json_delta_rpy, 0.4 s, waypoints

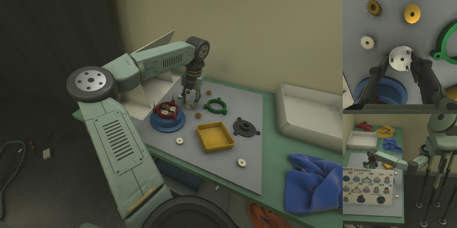R 742 96 38, 0 0 -100, -13 -99 0, 49. Base. Head 18 45. Camera 233 25 458, 67 22 -71, 31 -95 0

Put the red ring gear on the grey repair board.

{"arm": {"position": {"x": 0.0, "y": -0.1, "z": 8.0}, "rotation": {"roll": -0.4, "pitch": 0.2, "yaw": 0.0}, "grip": 0.42}, "base": {"forward": 0.0, "left": -0.2, "turn_left": 0.0}, "head": {"pan": -0.1, "tilt": 0.0}}
